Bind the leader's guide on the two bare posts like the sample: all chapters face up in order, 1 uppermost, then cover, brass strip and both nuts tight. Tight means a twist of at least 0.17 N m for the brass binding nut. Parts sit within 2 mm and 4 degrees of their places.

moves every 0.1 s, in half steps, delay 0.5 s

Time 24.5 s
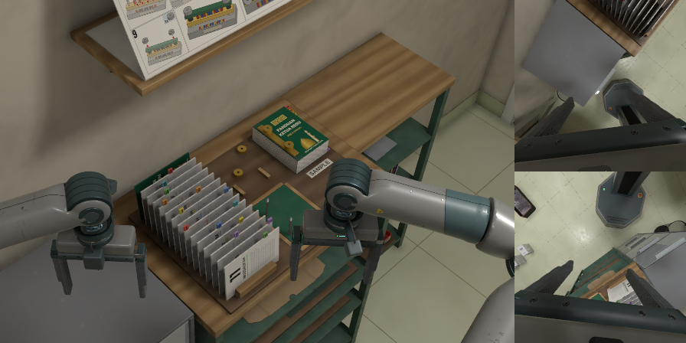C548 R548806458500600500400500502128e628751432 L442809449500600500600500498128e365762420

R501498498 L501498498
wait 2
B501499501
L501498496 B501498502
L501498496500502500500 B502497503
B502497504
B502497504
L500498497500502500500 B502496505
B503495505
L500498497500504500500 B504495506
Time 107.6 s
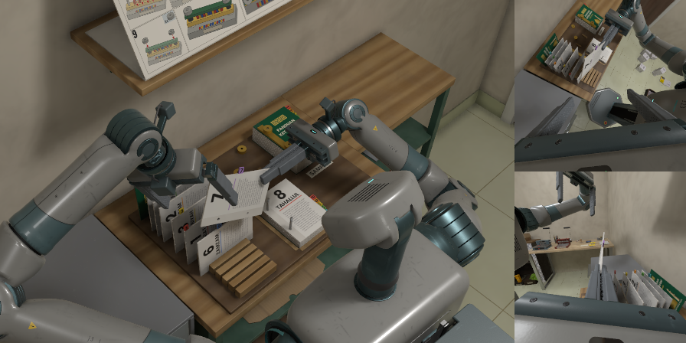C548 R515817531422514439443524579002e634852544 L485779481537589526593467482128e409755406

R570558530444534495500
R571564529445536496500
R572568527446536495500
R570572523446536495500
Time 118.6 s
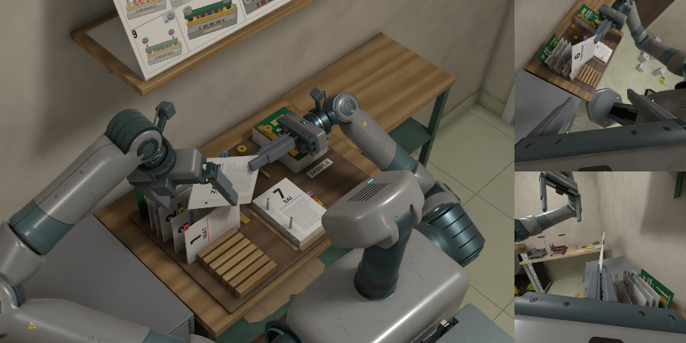C548 R509816540419510442447531579002e627855544 L485779481537589526593467482128e409755406

R585564514445534496500
R586568512445536496500
R584572511445536496500
R578572509444536495500
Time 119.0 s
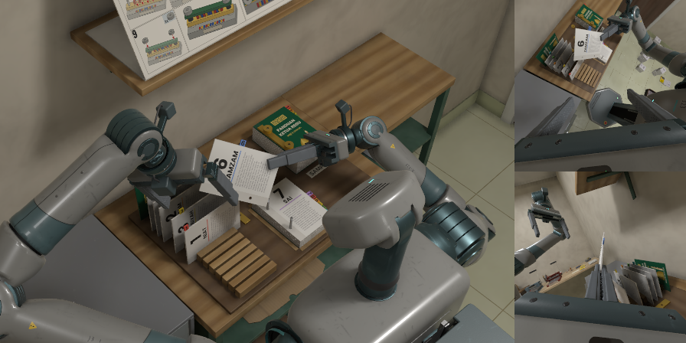C548 R521821544409497459465558574002e646861529 L485779481537589526593467482128e409755406

R572574507445534493500
R564572506445534493500
R554570505446534495500
R542564504446536495500
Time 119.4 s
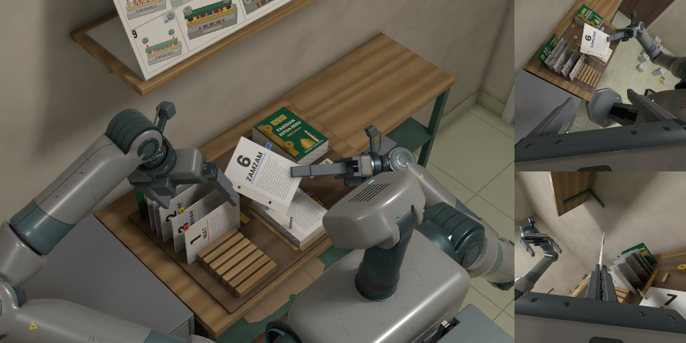C548 R533830547403491478479577560002e662864507 L485779481537589526593467482128e409755406

R530558503448534496500
R518546499464524498500
R508536499481512498500
R503522500
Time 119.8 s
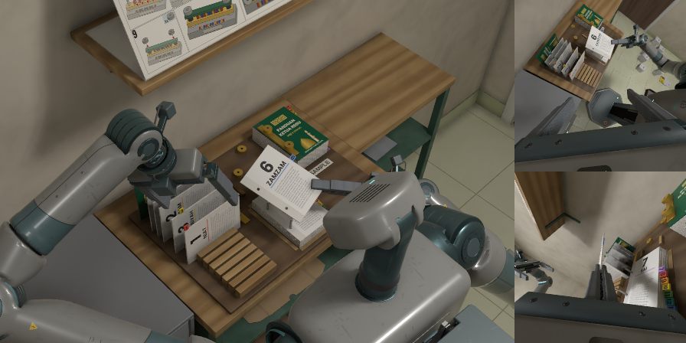C548 R548844549400492505494595531002e674862486 L485779481537589526593467482128e409755406

R500512500
hold
hold
hold
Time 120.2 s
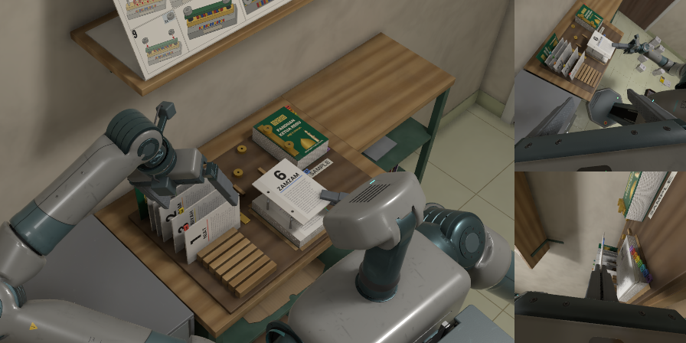C548 R554854550403499525500600503002e682856476 L485779481536589526593467482128e409755406

R501504496
R501512496499500502500
R500520497
R500524497
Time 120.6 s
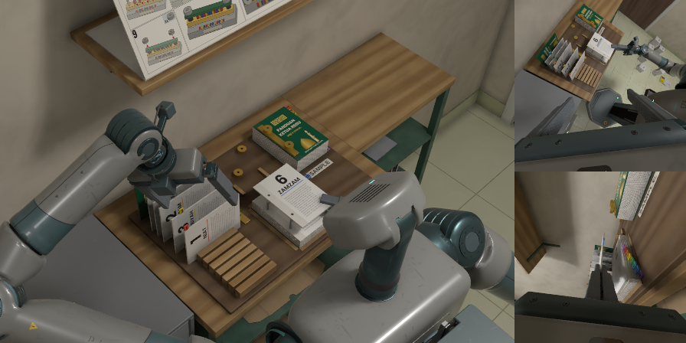C548 R554858550404500527500600500002e682856475 L485779481536589526593467482128e409755406

R501518498
hold
hold
hold
hold
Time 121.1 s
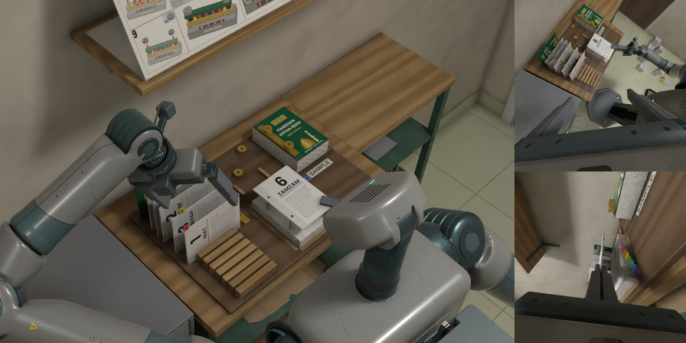C548 R554860550404500527500600499002e681858473 L485779481536589526593467482128e409755406

hold
hold
hold
hold
R501514498
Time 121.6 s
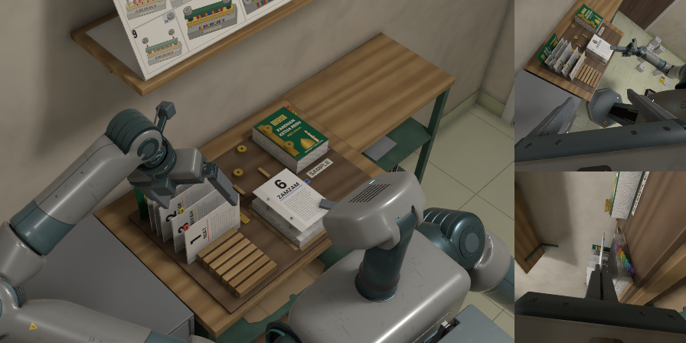C548 R554862550404500527500600499002e679860472 L485779481536589526593467482128e409755406

R501526498500500500511
R501526498
hold
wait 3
R505498496
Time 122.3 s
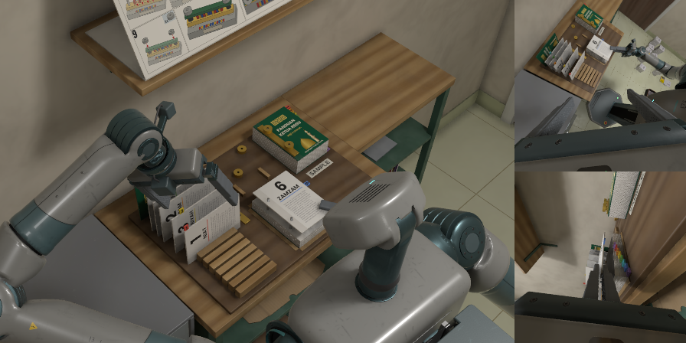C548 R554865550404500527500600499014e678861471 L485779481536589526593467482128e409755406

R520498493
R540498487
R559496482
R564488478504498501500
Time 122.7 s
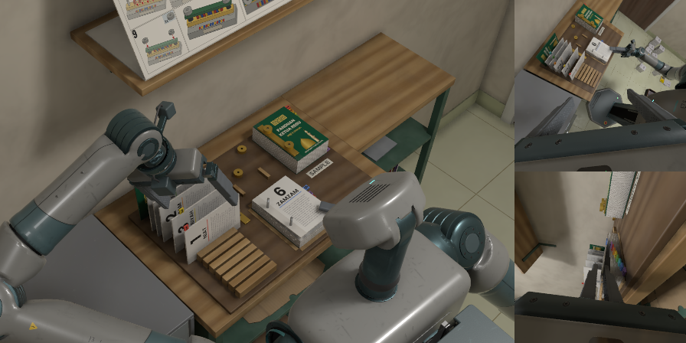C548 R554866550404500527500600499013e677862469 L485779481536589526593467482128e409755406

R541464479519486502500
R505440484537474501500
R468424493548464499500
R442422504554458498500
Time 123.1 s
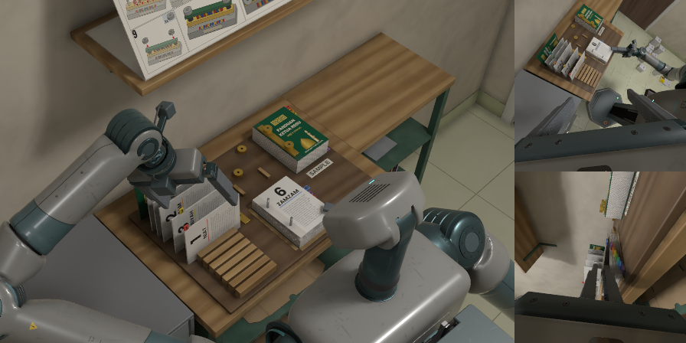C548 R558866549404500527500600499013e678861467 L485779481536589526593467482128e409755406

R423426512556456499500e460522653
R409432521556456499500
R397440527556458499500
R387448533554460498500e432478699
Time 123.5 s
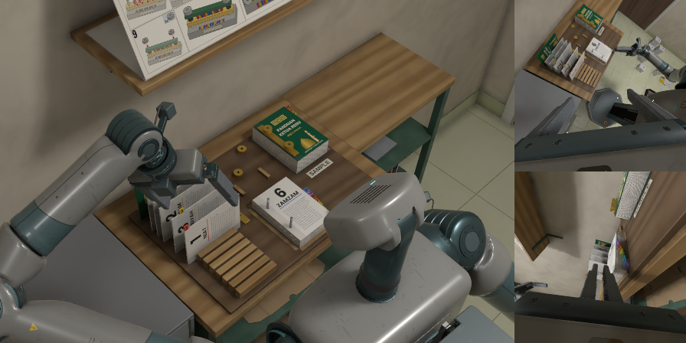C548 R563860546402497518499599512013e679859463 L485779480536589526593467482128e409755406

R389458534551462499500e437450698
R395466536547466498500e429446680
R402474536544468498500e408462651
R401480538541470499500
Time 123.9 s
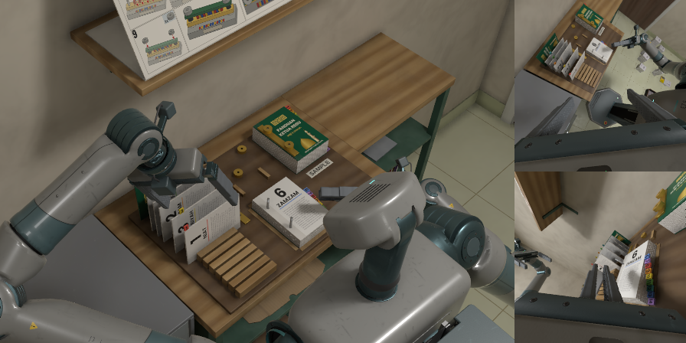C548 R550848549400496492493591541013e674863486 L485779481536589526593467482128e409756406

R397484537541470499500
R393490539544468498500
R389492541548466499500
R385498543551464499500
